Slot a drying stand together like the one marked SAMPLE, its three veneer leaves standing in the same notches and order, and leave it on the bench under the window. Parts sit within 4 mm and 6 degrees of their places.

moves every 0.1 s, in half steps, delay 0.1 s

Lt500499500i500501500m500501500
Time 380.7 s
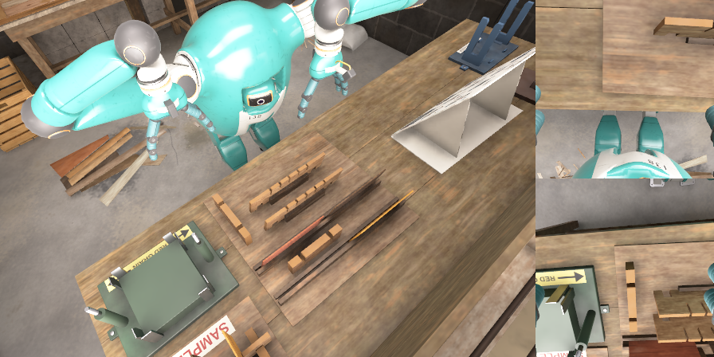C555 R440623368500600500580500560126t500425646i512574647m488574647e375601369 L528635408501600500420501440126t500575645i512426647m488426647e585589454

R498498494500504502500 L490504496t500491500i500509500m500509500
R498494486498508504500 L476510489500502500500t500488500i500512500m500512500
R497490478496514508500 L461516483500504500500t500489500i500511500m500511500
R493484468494520512500 L445524476500506500500t500492500i500511500m500511500
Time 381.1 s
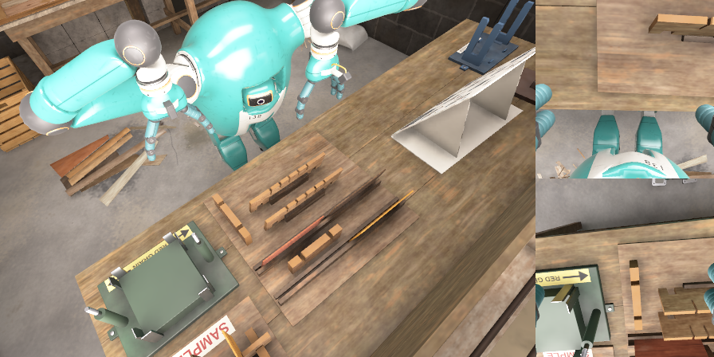C555 R440622366498600499582502557126t500425646i512574647m488574647e375600370 L525636407501600500419501441111t500565646i512436647m488436647e584589452

R491480460494526514500e507438534 L431530470500506500500t500494500i500511500m500511500
R491478454492530514500e512422548 L419534463500506502500t500494500i500511500m500511500
R492476452489532516500e522412557 L413536461500508502500t500494500i500511500m500511500
R491478454491530516500e534418553 L411538461500508500500t500493500i500511500m500511500
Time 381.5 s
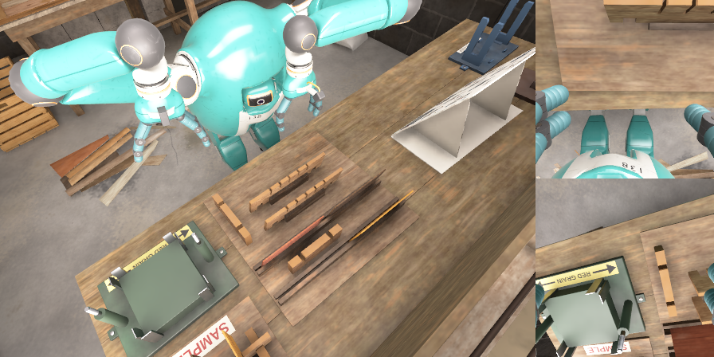C555 R438617356485599495592516535126t500425646i512574647m488574647e378581380 L507644399500600501416501446088t500556646i512451647m488451647e570591436

R493480458492526514500e539432541 L411536461498508500500t500492500i500511500m500511500
R493484464494522512500 L417534463498506502500t500492500i500511500m500511500
R493486472494518508500 L427530468498506502500t500491500i500511500m500511500
R497492480496514506500 L441526474t500491500i500505500m500505500
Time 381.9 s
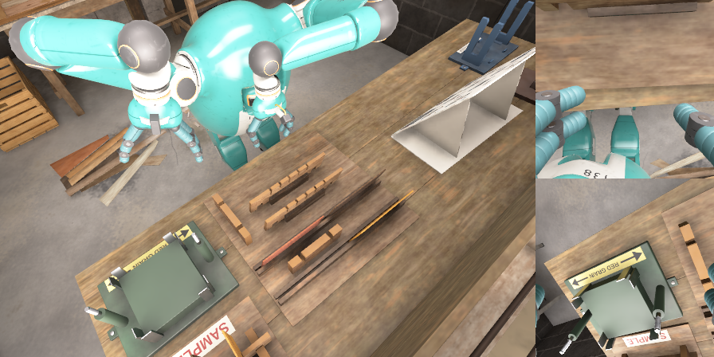C555 R436613348476597494595525518126t500425646i512574647m488574647e386571386 L489651391500600500413501450065t500546646i512464647m488464647e555595425

R498494486496508504500 L455520481500504500500t500491500i500505500m500505500
R500496494498504502500 L468514485t500489500
L478510489498502502500t500497499i500505499m500505499
L488504496t500498500i500501500m500501500
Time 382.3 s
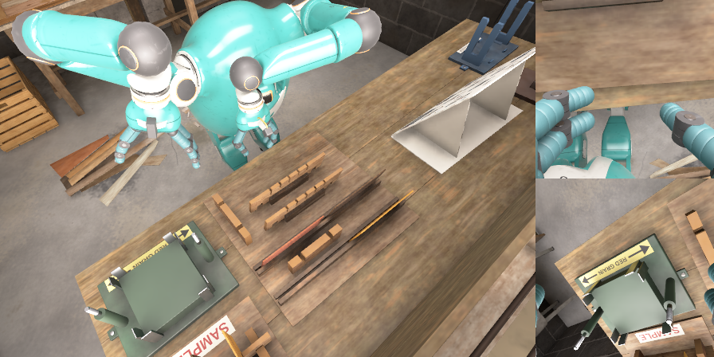C555 R436612346473596493595527513126t500425646i512574647m488574647e388569387 L481655387500600500412500452049t500535646i512469647m488469647e547597421

Lt500496499i500502499m500502499
L500500500500500500500t500489498i500506499m500506499
Lt500497500i500499500m500499500
hold
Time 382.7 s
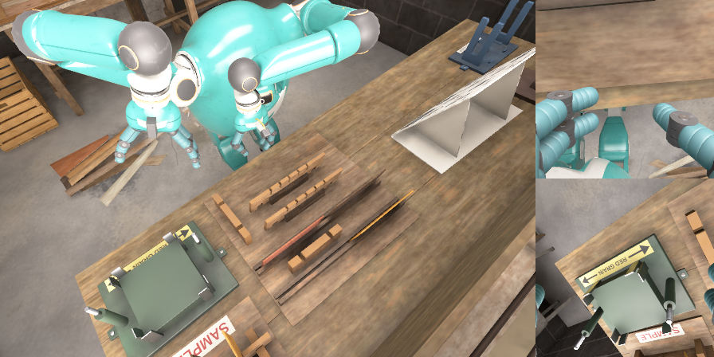C555 R436612346474596493595527513126t500425646i512574647m488574647e388569387 L481655387500600500412500452039t500529645i512473646m488473646e547597421

B501497501
B501492503
B502486505
L498500498 B503481507
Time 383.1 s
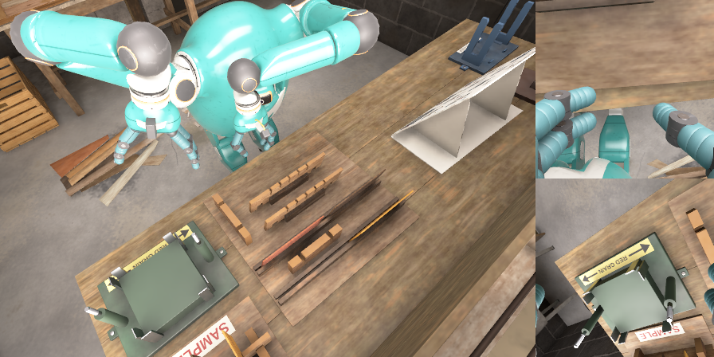C555 R435612345473596493595527514126t500425646i512574647m488574647e387569385 L480655386500600500413500451045t500532646i512469646m488469646e546597420

B504477508
B505474510
B506470511
B506467512
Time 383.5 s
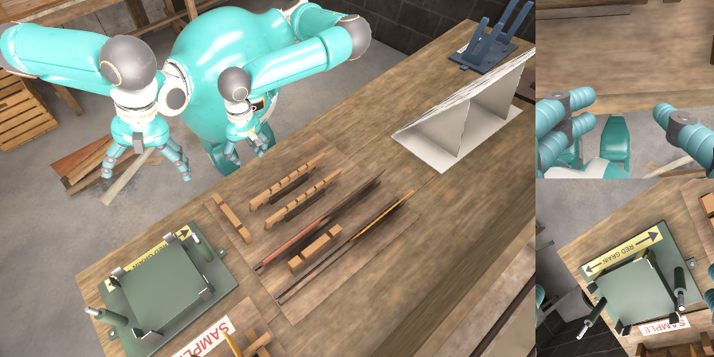C555 R431612335474596492595527517126t500425646i512574647m488574647e381569373 L475655377500600500414500449045t500532646i512469646m488469646e539597413

B506465513
B506464514
R500500500 B507463514
B507464513
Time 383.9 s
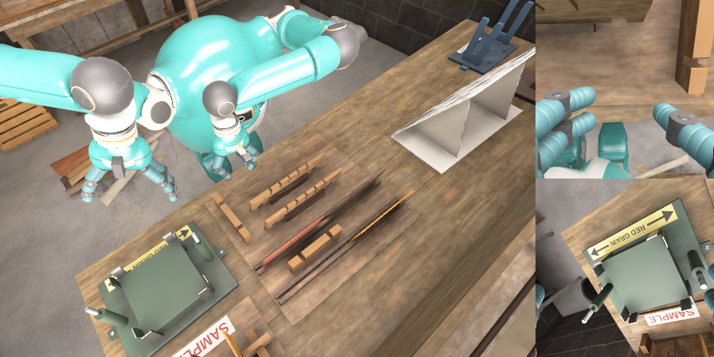C555 R426612322474596491594527521126t500425646i512574647m488574647e375569359 L468655366500600500416500445045t500532646i512469646m488469646e531597405

B506464513
B506465513
B506467512
B505471511
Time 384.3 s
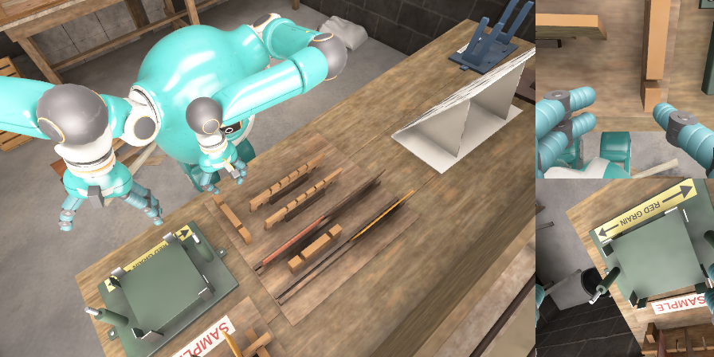C555 R421612309475596490593527524126t500425646i512574647m488574647e369569344 L461655355500600500418500442045t500532646i512469646m488469646e523597396

B505474510
B504478508
B503482507
B502487505
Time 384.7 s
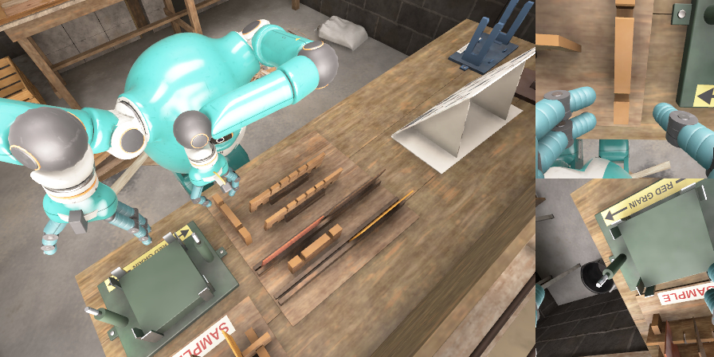C555 R418612300475596490592527527126t500425646i512574647m488574647e365569334 L458655347500600500420500440045t500532646i512469646m488469646e518597390

B501492503
hold
hold
hold
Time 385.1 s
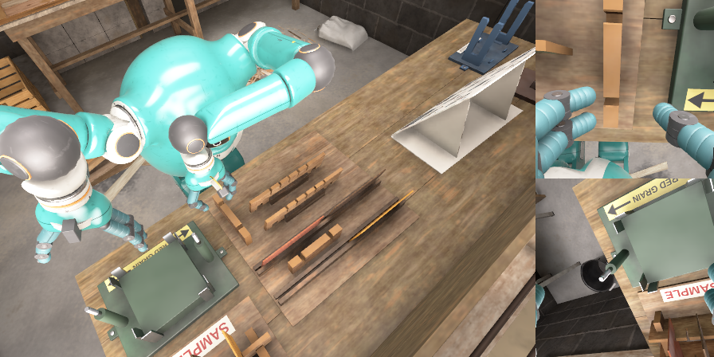C555 R418612299475596490592527527126t500425646i512574647m488574647e365569332 L457655346500600500420500440045t500532646i512469646m488469646e517597389

hold
hold
L510514500
L518526501
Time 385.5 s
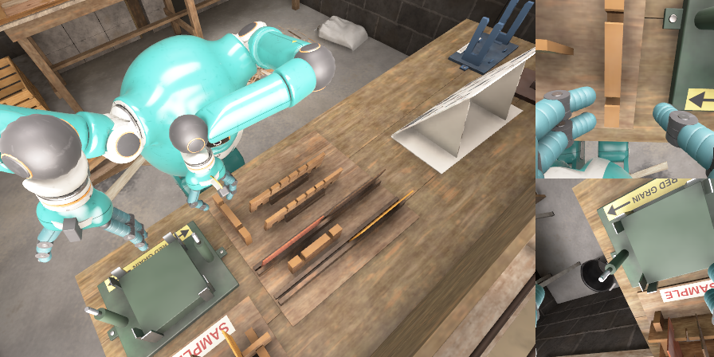C555 R418612299475596490592527527126t500425646i512574647m488574647e365569332 L458656346500600500420500440045t500532646i512469646m488469646e518597389

L514530500
L504524500
L500514500
hold
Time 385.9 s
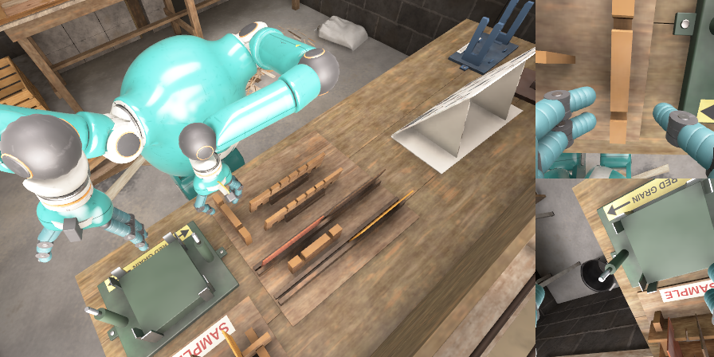C555 R418612299475596490592527527126t500425646i512574647m488574647e365569332 L460661346500600500420500440045t500532646i512469646m488469646e520600389

hold
L504522502500498498500t500496500i500504500m500504500
L506542504t500495500i500505500m500505500
L504544502500500498500t500495500i500505500m500505500
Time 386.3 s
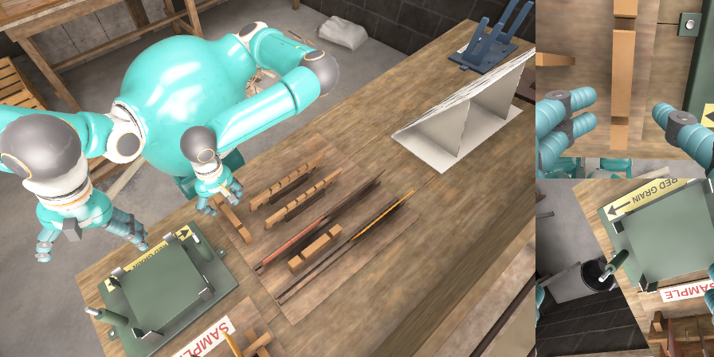C555 R418612299475596490592527527126t500425646i512574647m488574647e365569332 L460665346501600500421501439040t500529646i512472646m488472646e520602389

L502534500t500495500i500505500m500505500
L500524500t500495500i500505500m500505500
L500518500t500495500i500505500m500505500
L500512500t500495500i500505500m500505500
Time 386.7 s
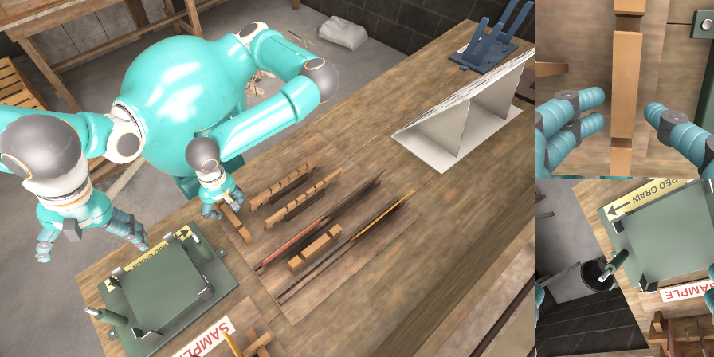C555 R418612299475596490592527527126t500425646i512574647m488574647e365569332 L460671346502600500421501439028t500523646i512478646m488478646e520605388

L500506500t500495500i500505500m500505500
L500502500t500495500i500505500m500505500
Lt500495500i500505500m500505500
Lt500495500i500505500m500505500
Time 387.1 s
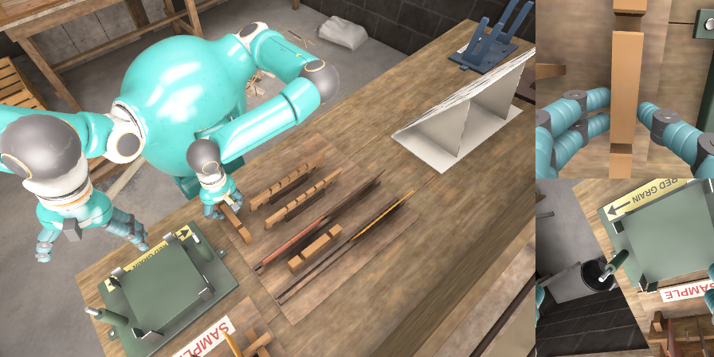C555 R418612299475596490592527527126t500425646i512574647m488574647e365569332 L460672346502600500421501439017t500517646i512483647m488483647e520606388

Lt500499500i500502500m500501500
Lt500492497i500506498m500506498
Lt500484492i500512495m500512495
L500496500t500478489i500517493m500517493
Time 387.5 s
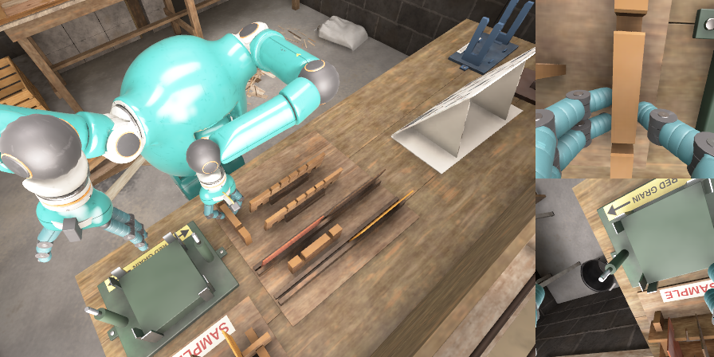C555 R418612299475596490592527527126t500425646i512574647m488574647e365569332 L460672346502600500421501439013t500515645i512485647m488484646e520606388

L500478500
L500454500i500517493m500517493
L500432500
L504416500500502500500
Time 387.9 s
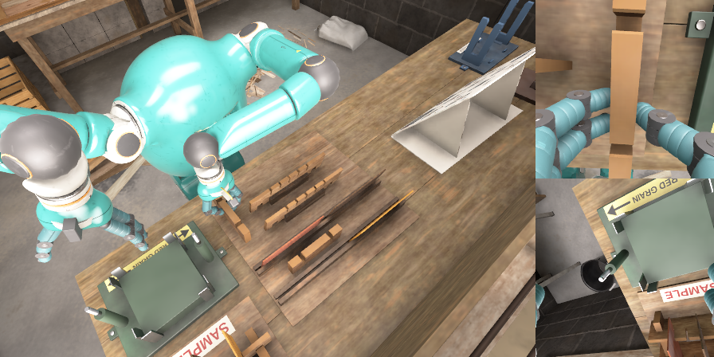C555 R418612299475596490592527527126t500425646i512574647m488574647e365569332 L461663346501600500421501439012t500514645i512485646m488485646e520601389

L516406507500512500500
L532404515500522500500
L557424528500528500500
L579452539500532500500
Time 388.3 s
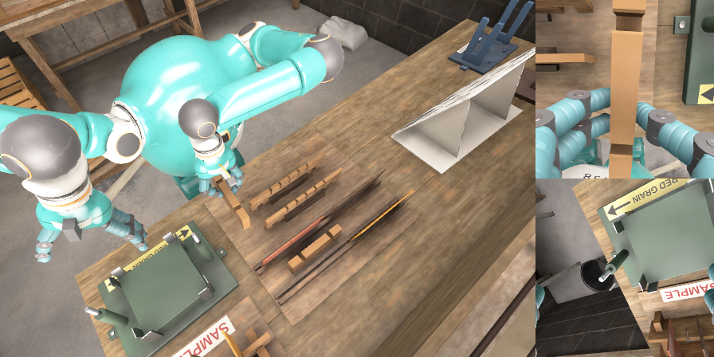C555 R418612299475596490592527527126t500425646i512574647m488574647e365569332 L467644350501600500413501451012t500514645i512485646m488485646e525593395

L593478545500536500500
L599496547500536498500e576508566
L600504549500536498500
L598506549502536498500
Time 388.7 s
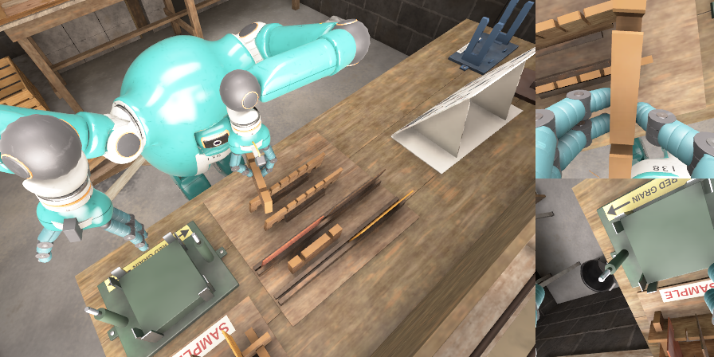C555 R418612299475596490592527527126t500425646i512574647m488574647e365569332 L488642360502600499403501476012t500514645i512485646m488485646e542595410

L599508547502536500500
L599510547500534500500
L599508547500534498500
L598508549500536498500e541518587
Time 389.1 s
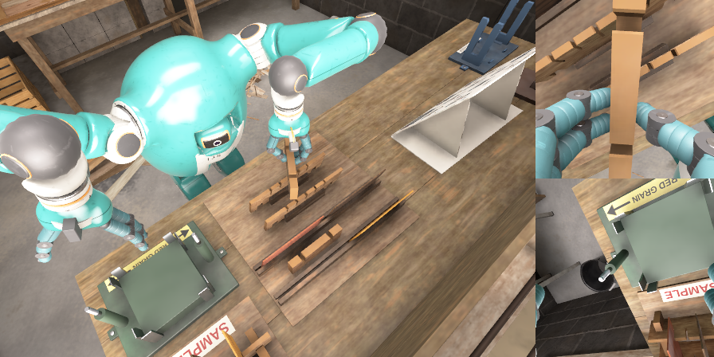C555 R418612299475596490592527527126t500425646i512574647m488574647e365569332 L507644369501600499400501498012t500514645i512485646m488485646e552600423

L598508549500536498500
L599508547500536498500
L601508547500536498500
L601508547500536500500
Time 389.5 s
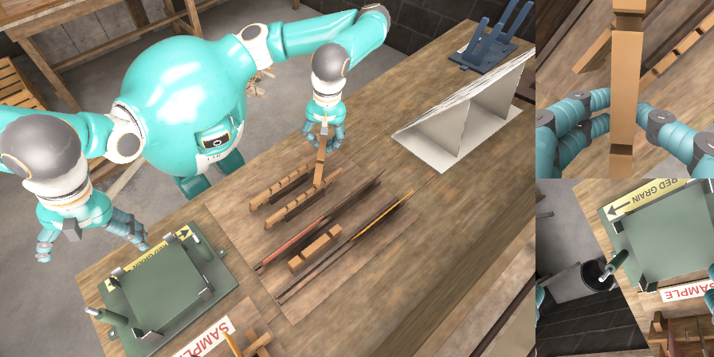C555 R418612299475596490592527527126t500425646i512574647m488574647e365569332 L531646382502600499404502528012t500514645i512485646m488485646e561606447

L599508547500536500500
L599510547500536498500e502504574
L598510549500536498500
L598510549500536498500
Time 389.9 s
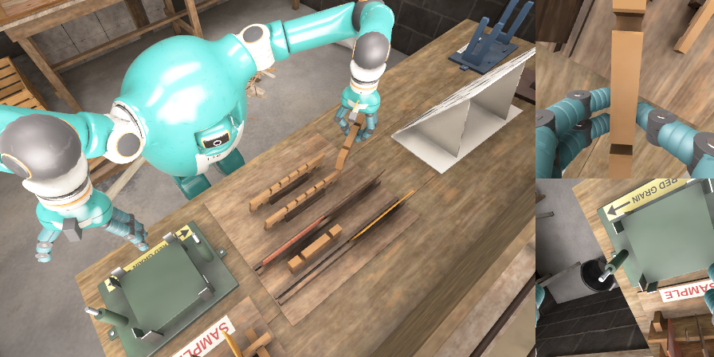C555 R418612299475596490592527527126t500425646i512574647m488574647e365569332 L552648392501600498415502552012t500514645i512485646m488485646e562608464

L599520547500536498500
L591534543500536498500
L575552536500534498500
L555562528500532498500
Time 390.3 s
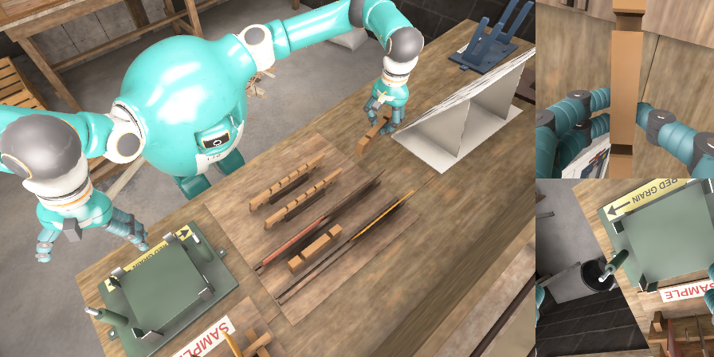C555 R418612299475596490592527527126t500425646i512574647m488574647e365569332 L571655402501600498431502572012t500514645i512485646m488485646e561611475

L533564517500524498500
L516558509500514498500
L506544504
L502530502500502500500
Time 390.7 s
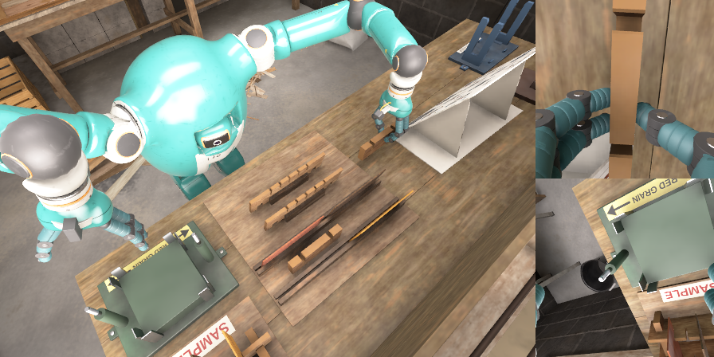C555 R418612299475596490592527527126t500425646i512574647m488574647e365569332 L576667404502600498440502580012t500514645i512485646m488485646e561615478

L500514500
hold
hold
L498510502498500500500
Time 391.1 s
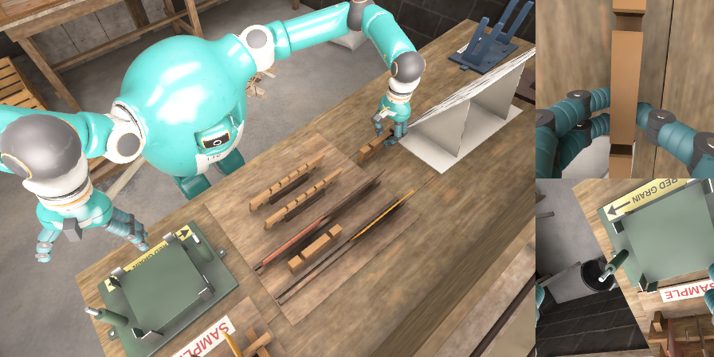C555 R418612299475596490592527527126t500425646i512574647m488574647e365569332 L576669404501600498440502580012t500514645i512485646m488485646e561615478

L498518506496500500500
L500520506496500500500e498498512
L500516502e500496504
L500512500
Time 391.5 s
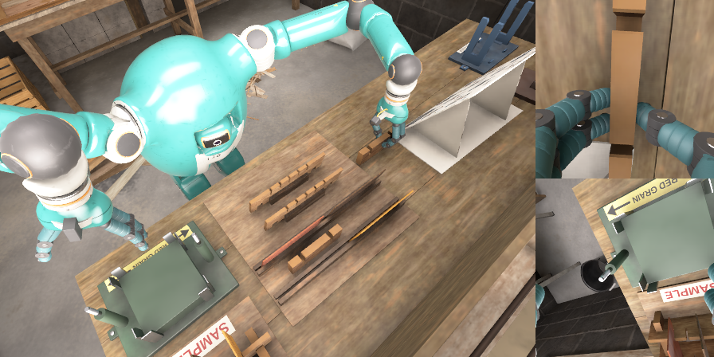C555 R418612299475596490592527527126t500425646i512574647m488574647e365569332 L576673405502600496441504580012t500514645i512485646m488485646e561615480

L500510500
hold
L500504500
Lt500480491i500518492
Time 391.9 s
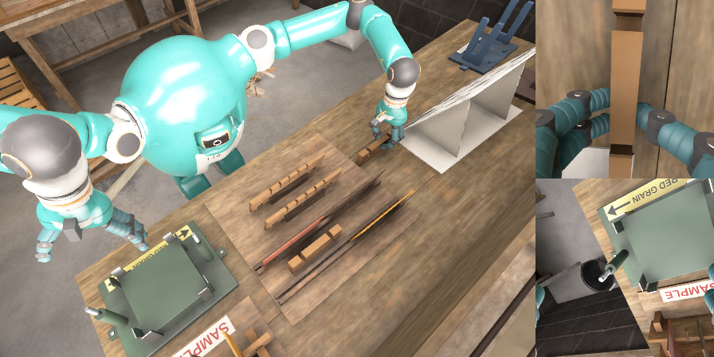C555 R418612299475596490592527527126t500425646i512574647m488574647e365569332 L576674405502600496441504580013t500515645i512485646m488485646e561616480

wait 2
L500504500t500490496i500509497m500509497
Lt500500499i500500501m500501500
Lt500501500i500498500m500499500
Lt500502500i500497500m500497500
Lt500503500i500497499m500496500
L500494500t500509500i500493500m500492500
L498476500t500515500i500487500m500487500
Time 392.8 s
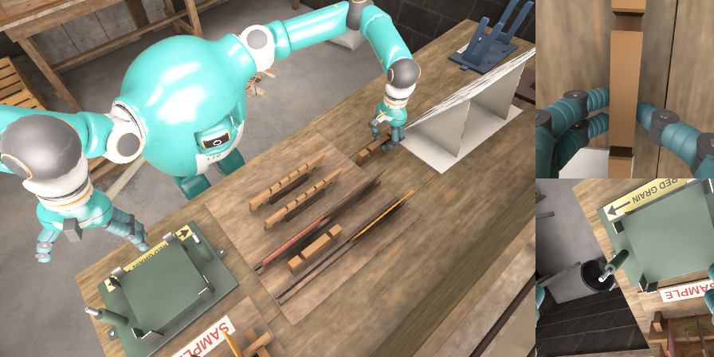C555 R418612299475596490592527527126t500425646i512574647m488574647e365569332 L576675405501600496441504580020t500518645i512481646m488481647e561616480

L498454498i500489500
L492436492
L485428480498500498500
L467434455496500496500
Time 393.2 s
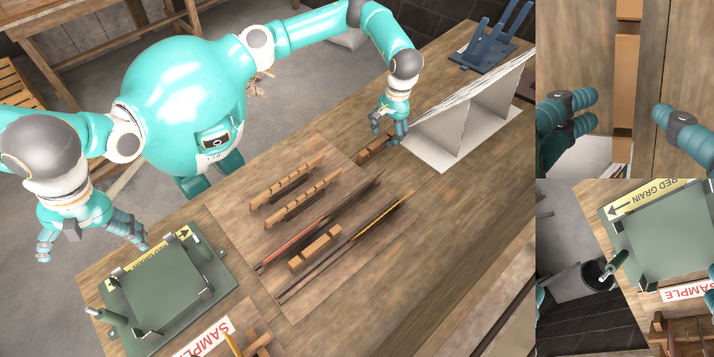C555 R418612299475596490592527527126t500425646i512574647m488574647e365569332 L575666404502600496440505580044t500531645i512470647m488470647e561614479

L452446432494500496500
L442462420496500496500
L439476416496500496500e510494422
L437484414494500496500
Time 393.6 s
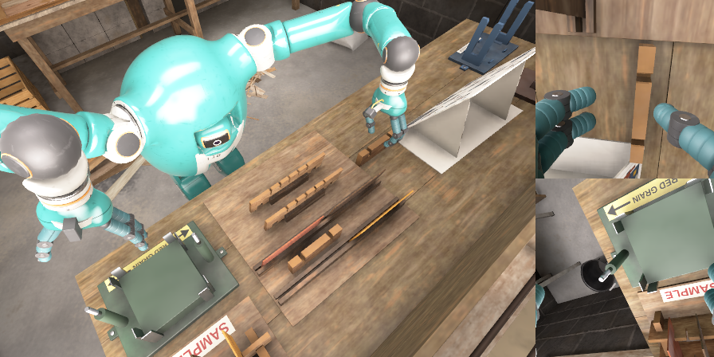C555 R418612299475596489592527527126t500425646i512574647m488574647e365569332 L566654391505600492441509580046t500532645i512469646m488469647e563612468

L437484414494500496500
L437484414494500496500
L439488414494500496500
L439488414494500496500
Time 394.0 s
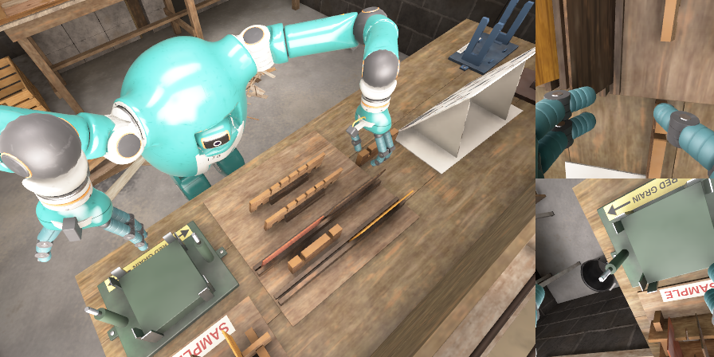C555 R418612299475596489592527527126t500425646i512574647m488574647e365570332 L553651372508599489441514580046t500532645i512469646m488469647e563611450

L437486412494500494500
L437488414494500494500
L439490416494500496500
L444492420494500496500
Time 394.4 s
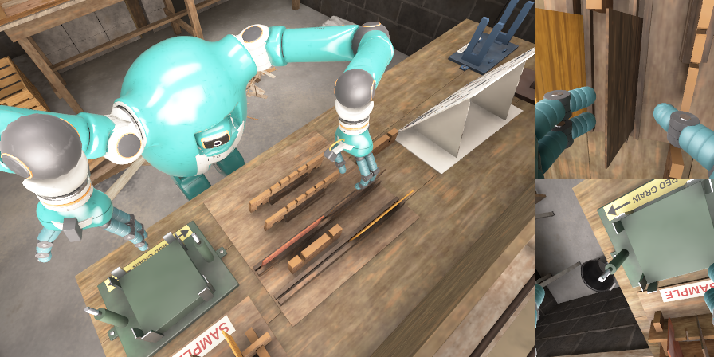C555 R418612299475596489592527527126t500425646i512574647m488574647e365570332 L538648351513598484442520579046t500532645i512469646m488469647e556610425

L448494426494500496500
L460502439
L469510453496500498500
L485516472
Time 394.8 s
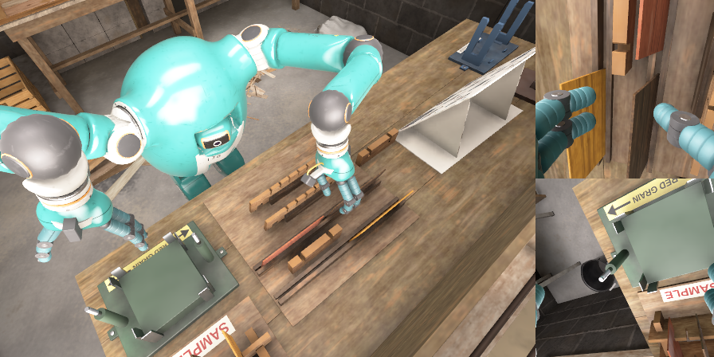C555 R418612299475596490592527527126t500425646i512574647m488574647e365570332 L528647336515597482442524578046t500532645i512469646m488469647e548609412

L496520486
L504516496
hold
L500500500
